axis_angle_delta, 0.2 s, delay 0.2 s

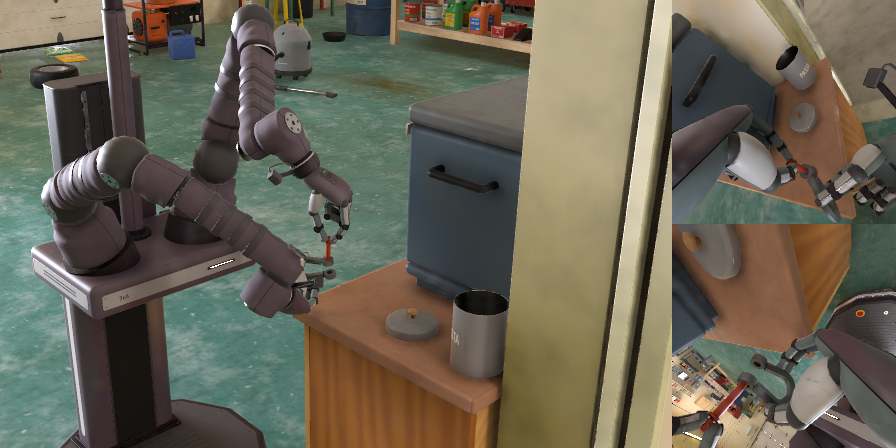R 486 129 96, -59 78 20, -2 24 -97, 49, tips 15 10 140, 23 73 140, 6 74 140, -9 36 58, -23 36 52. L 531 151 182, -13 11 -99, -85 -53 5, 0, tips 15 -32 140, 16 -50 140, 7 -38 65, -10 -37 58, -23 -35 52. Camera 1811 -983 912, -69 62 -38, 67 74 0

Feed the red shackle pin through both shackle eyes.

right position: 0.0 0.0 0.0; rotation: 0.99 -0.12 0.08 0.1; gripper: 3.4; thumb: 0.2 3.8 -1.0; index: -0.1 -2.1 -0.6; middle: -0.1 -2.1 -0.7; little: 0.0 0.0 0.0
left position: -0.8 -0.4 -0.6; rotation: 0.49 -0.84 -0.22 8.1; thumb: 0.1 -0.8 -0.2; index: 0.1 0.7 -0.3; middle: 0.0 0.0 0.0; ring: 0.0 0.1 0.0; little: 0.0 0.0 0.0
